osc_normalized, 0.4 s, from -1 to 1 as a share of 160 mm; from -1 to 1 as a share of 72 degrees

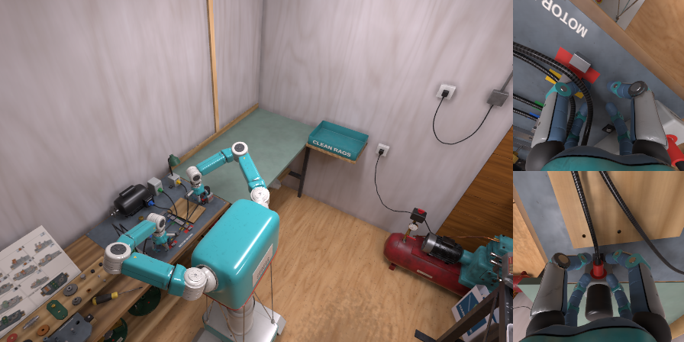R 443 -247 934, 0 -11 -99, 66 -75 9, 36, tips 0 -23 123, 23 0 123, 0 26 123, -25 0 123. L 417 105 886, 0 0 -100, -98 21 0, 36, tips 0 25 123, 24 0 123, 0 -25 124, -25 0 123. Base. Camera -421 681 2226, 35 -67 -65, -87 -49 4

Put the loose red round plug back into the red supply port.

[-0.006, 0.270, 0.288, 0.007, 0.013, 0.128, 0.49, 0.000, 0.000, 0.000, 0.000, 0.000, 0.000, 0.000, -0.020, 0.000, 0.008, 0.000, 0.000, 0.002, 0.009, 0.000, 0.000, 0.000, 0.000, 0.43, 0.000, 0.000, 0.000, 0.006, 0.000, -0.006, 0.000, 0.000, 0.000, 0.000, 0.000, 0.000, 0.000, 0.000, 0.000]
